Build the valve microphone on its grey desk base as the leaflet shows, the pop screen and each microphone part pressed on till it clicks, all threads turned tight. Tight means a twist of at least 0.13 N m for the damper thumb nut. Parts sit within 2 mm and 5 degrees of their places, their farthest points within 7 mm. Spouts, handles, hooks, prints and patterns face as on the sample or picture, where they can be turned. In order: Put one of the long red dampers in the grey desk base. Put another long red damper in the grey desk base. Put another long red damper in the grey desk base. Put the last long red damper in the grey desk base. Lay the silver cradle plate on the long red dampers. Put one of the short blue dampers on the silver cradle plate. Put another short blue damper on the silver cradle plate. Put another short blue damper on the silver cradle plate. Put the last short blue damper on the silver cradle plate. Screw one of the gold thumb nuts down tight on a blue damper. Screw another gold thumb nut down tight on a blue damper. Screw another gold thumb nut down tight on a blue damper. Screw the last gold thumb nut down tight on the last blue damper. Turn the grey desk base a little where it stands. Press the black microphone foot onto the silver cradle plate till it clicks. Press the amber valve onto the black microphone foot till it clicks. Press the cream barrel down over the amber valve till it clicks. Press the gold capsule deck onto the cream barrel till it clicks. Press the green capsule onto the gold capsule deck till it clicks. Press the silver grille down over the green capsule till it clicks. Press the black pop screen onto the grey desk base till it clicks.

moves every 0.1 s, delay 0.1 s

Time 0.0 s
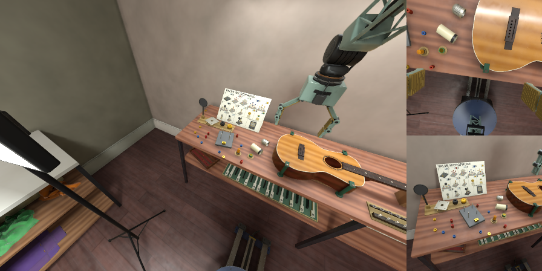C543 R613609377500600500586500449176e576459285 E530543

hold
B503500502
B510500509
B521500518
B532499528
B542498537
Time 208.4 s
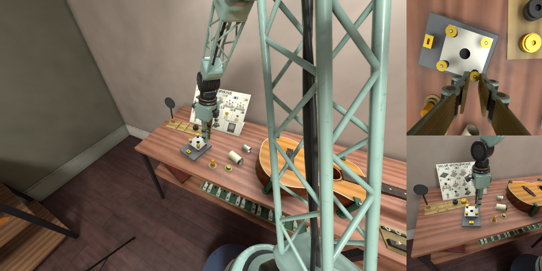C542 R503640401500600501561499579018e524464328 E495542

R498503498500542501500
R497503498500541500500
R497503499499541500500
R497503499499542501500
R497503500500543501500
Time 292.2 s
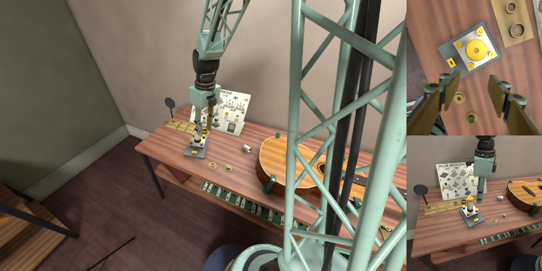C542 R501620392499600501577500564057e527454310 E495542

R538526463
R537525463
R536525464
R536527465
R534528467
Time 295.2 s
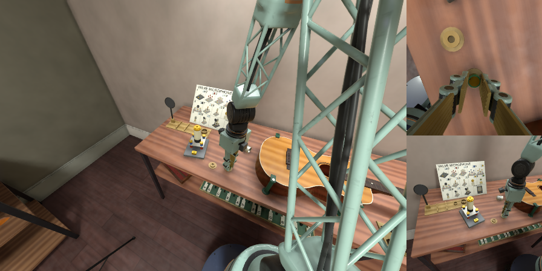C542 R533654360500600500577499564023e537458321 E495542

R499483502
R492473508
R484468515
R477467522499500500500
R472469528
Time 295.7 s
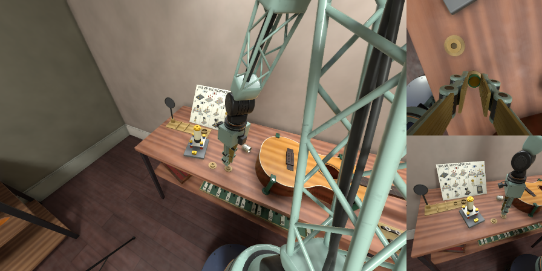C542 R530644364501600501577499564022e537454311 E495542

R468472532
R467473532
R468474532
R468474532
R467473532
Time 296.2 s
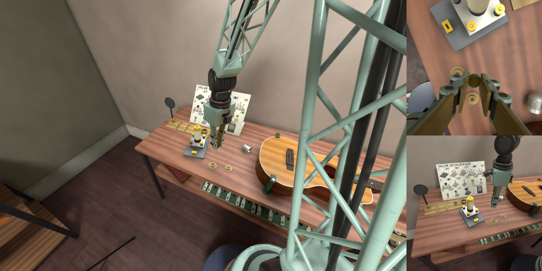C542 R514629379502600500577499564022e531452307 E495542

R467473532
R468473532
R468474533
R469478532
R471484529
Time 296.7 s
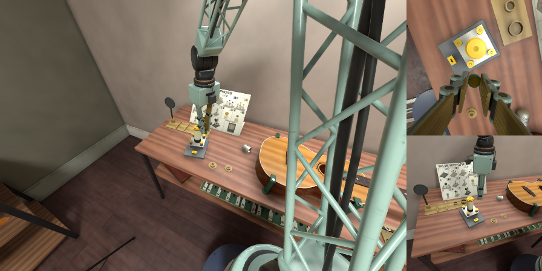C542 R498614396501600500577499564022e526454310 E495542

R479496521
R488506511
R496509505
R499504501
R500502500
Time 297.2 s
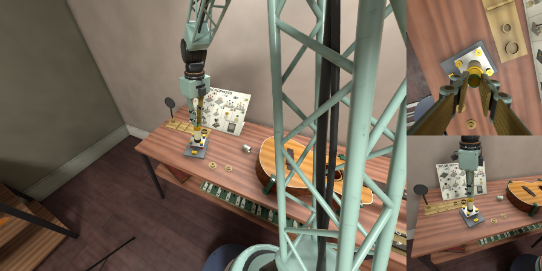C542 R489612405501600500577500564022e521458316 E495542

hold
hold
hold
R500503500
R500505500
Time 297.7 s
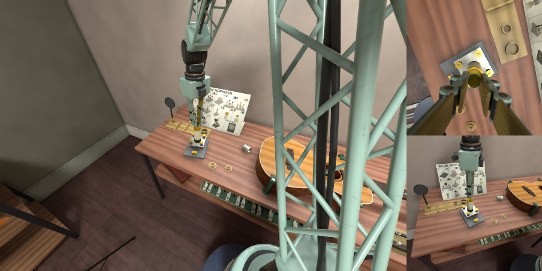C542 R489613405500600500577500564022e521458316 E495542

R500506500
R500505500
hold
hold
R500500500
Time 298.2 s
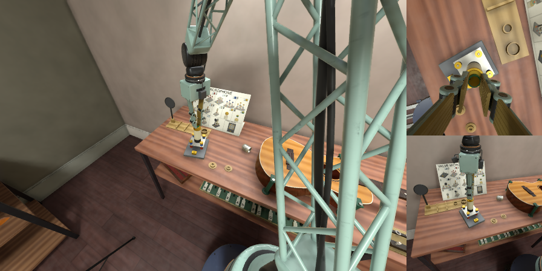C542 R489615405500600500577500564022e521458317 E495542

hold
R500501500
R500503500
R500506500
R500509500
R500512500
R500515500
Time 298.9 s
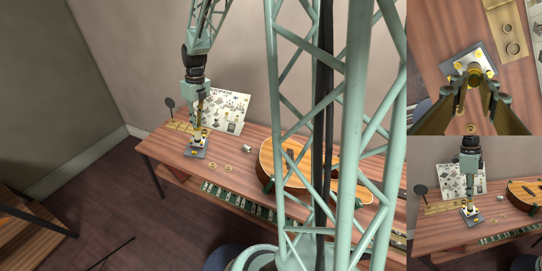C542 R489616405500600500577499564022e520459318 E495542

R500518500
hold
R500518500
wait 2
R500513500
R500508500
R500504500
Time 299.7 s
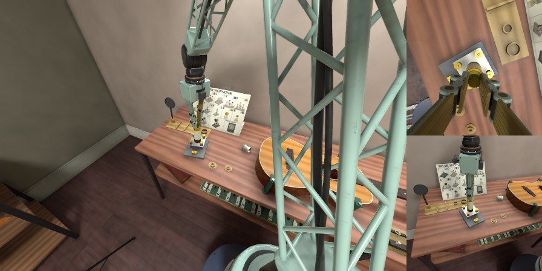C542 R489616405500600501577499564022e520459318 E495542

R500500500
R500499500
hold
hold
R500499500500500500517
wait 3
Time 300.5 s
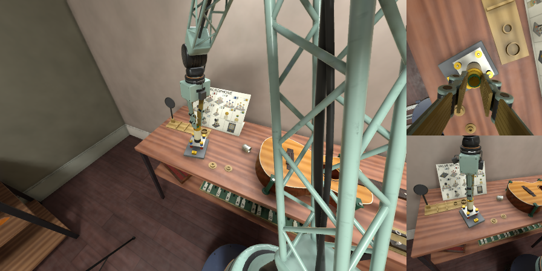C542 R489616405500600501577499564033e521458317 E495542

hold
hold
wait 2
R500492500500500500521
R503484499499500500500
R517483498495500496500
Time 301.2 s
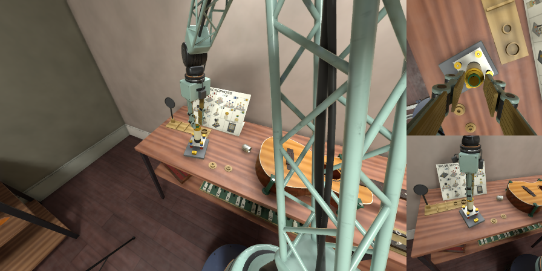C542 R489614405500600500577499564040e521458316 E495542

R533492497491500493500
R545503497487500490500
R552509495485500488500
R553514496485500486500
R555515495485500486500
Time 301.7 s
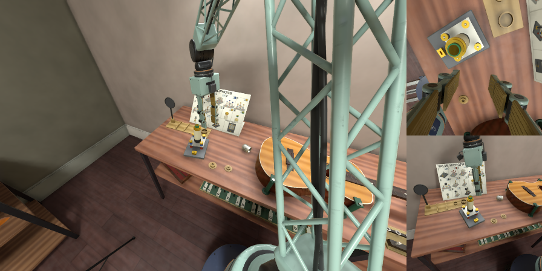C542 R509612403513597482577501564061e524461323 E495542

R554515496485500486500
R554515496485500486500
R554514495485499485500
R554514495485499485500
R552516495485499486500
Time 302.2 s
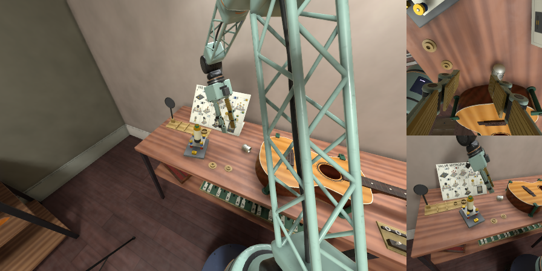C542 R536619400533585459577501563061e527473342 E495542

R552518495486499486500
R547523496487499487500
R541529497489499488500
R530537498491499491500
R519539497494499494500
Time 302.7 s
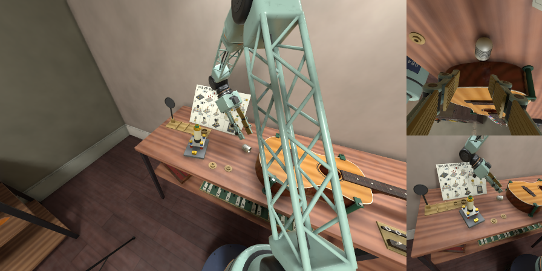C542 R560631398547566441578501563061e531490362 E495542

R509534499498498496500
R503524499
R501511500501499499500
hold
R500500500
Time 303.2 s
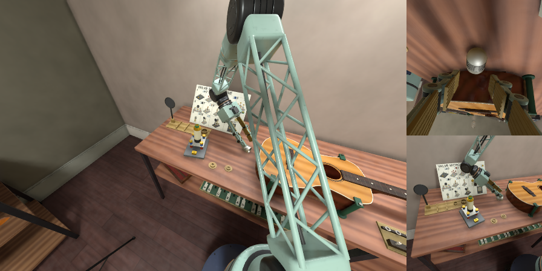C542 R563643397550561439577500564061e531502372 E495542

hold
hold
hold
R500507500500498500500
R499514500
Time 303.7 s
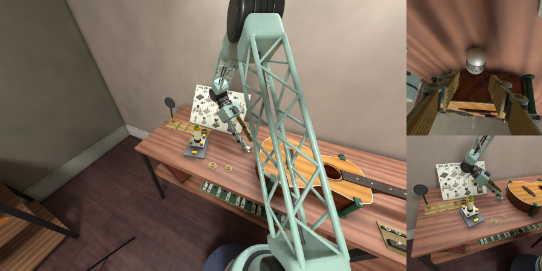C542 R563643397550562439577500564061e531502372 E495542

R499521500500498500500
R500523500
R500522500
R500517500
R500508500
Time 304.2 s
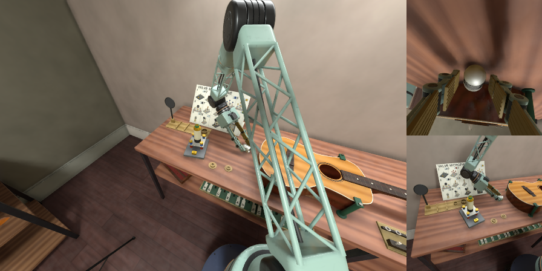C542 R563654397552561440575500566061e529508376 E495542

R500503500
hold
hold
R500500500500500500460
R500500500500500500460
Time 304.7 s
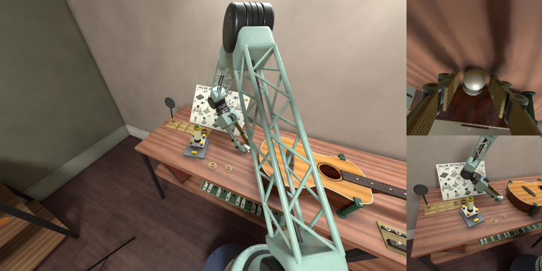C542 R563655397552561440575500566061e529509377 E495542

R500500500500500500460
R500500500500500500460
R500500500500500500460
R500500500500500500490
R500500500500500500490
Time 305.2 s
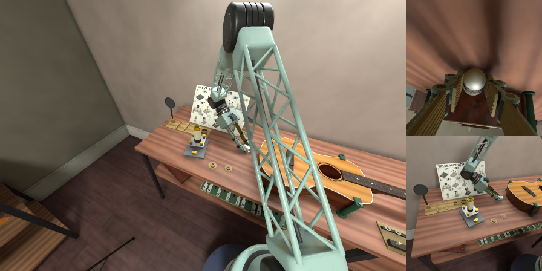C542 R563655397552561440575500566041e529509377 E495542

R500500500500500500490
hold
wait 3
R500491500
R500480500
R500466500
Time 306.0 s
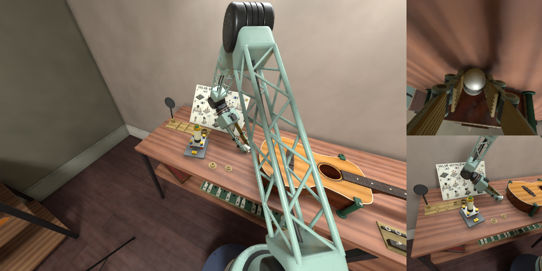C542 R563654397552561440575500566040e529508377 E495542

R499456500
R494450500502497502500
R488450501505494505500
R479458502508490509500
R473468504511488512500
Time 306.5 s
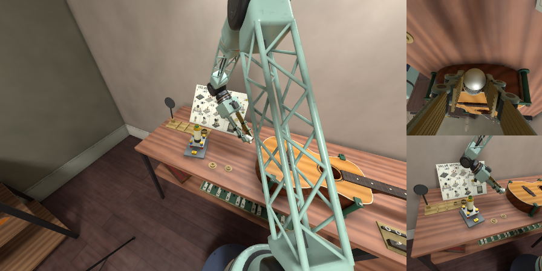C542 R561632397552566446572500569040e529491363 E495542

R467475504512486515500
R464480504513484519500
R461483504513482522500
R458484505513481526500
R453484506513479530500
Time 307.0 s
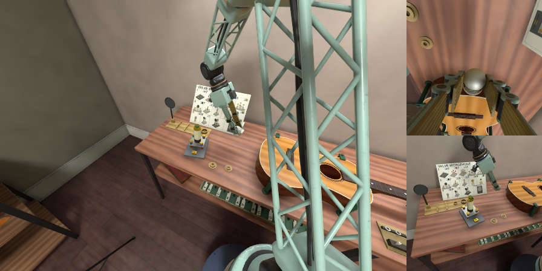C542 R544620400542587476550500586040e527467334 E495542

R454484506511480531500
R458485505508482529500
R463488505505483526500
R465489505503484525500
R466489504502484524500
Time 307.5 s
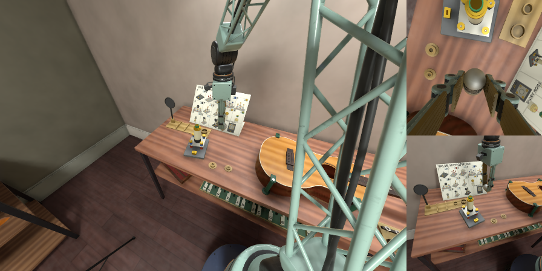C542 R520611403499600501514500599040e537453310 E495542

R465489505500484525500
R464489505499484526500
R462490505497483527500
R460491505496482528500
R462496505495483526500
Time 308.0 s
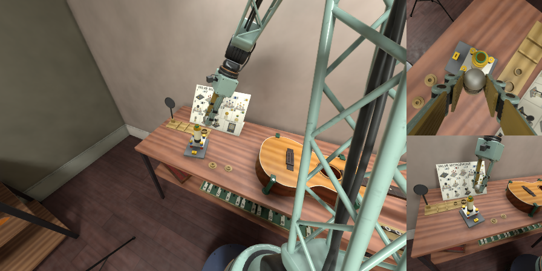C542 R503606404463593495487500599040e541455315 E495542

R473503504495487520500
R485509503497493513500
R495508501
R499505501
hold
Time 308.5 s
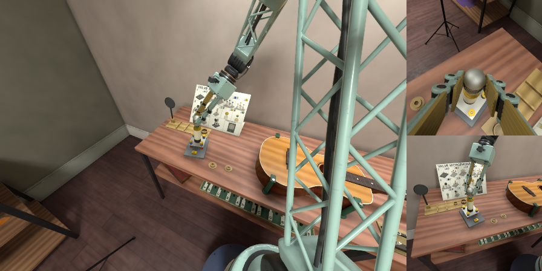C542 R491607406441579481468499595040e544464331 E495542

hold
hold
R501505499
R501509499
R501510500
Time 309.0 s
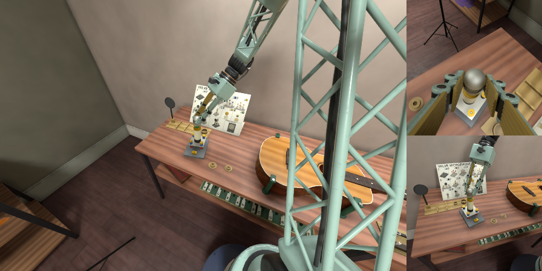C542 R491609406441579482469499595040e544465333 E495542

R500508500
hold
hold
hold
hold
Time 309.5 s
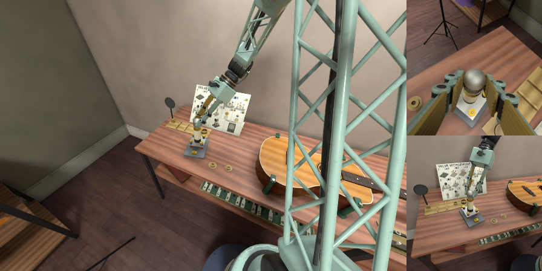C542 R491612406441579482469499595040e544466334 E495542

R501502500
R501504500
R500505501
R500504500
R500503500
